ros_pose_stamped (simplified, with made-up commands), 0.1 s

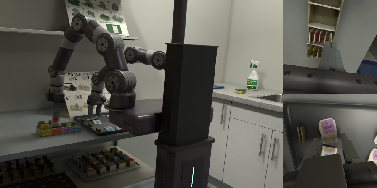R 555 63 39, 14 3 -99, 23 -97 0, 50. L 418 337 104, 7 0 -100, -100 0 -7, 1. Base. Camera -887 774 475, 79 -58 -18, -58 -81 5
right_pose: {position: {x: 0.5554, y: 0.0633, z: 0.0394}, orientation: {x: -0.991, y: -0.116, z: -0.071, w: 0.009}}
right_gripper: {position: 0.0501}
left_pose: {position: {x: 0.4176, y: 0.3375, z: 0.1042}, orientation: {x: -0.707, y: 0.707, z: -0.025, w: 0.024}}
left_gripper: {position: 0.0013}
base: {forward: 0.0000, left: 0.0000, turn_left: 0.000}

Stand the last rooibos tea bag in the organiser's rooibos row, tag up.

right_pose: {position: {x: 0.5581, y: 0.0649, z: 0.0215}, orientation: {x: -0.991, y: -0.116, z: -0.073, w: 0.010}}
left_pose: {position: {x: 0.4161, y: 0.3377, z: 0.0763}, orientation: {x: -0.707, y: 0.707, z: -0.026, w: 0.025}}
left_gripper: {position: 0.0000}
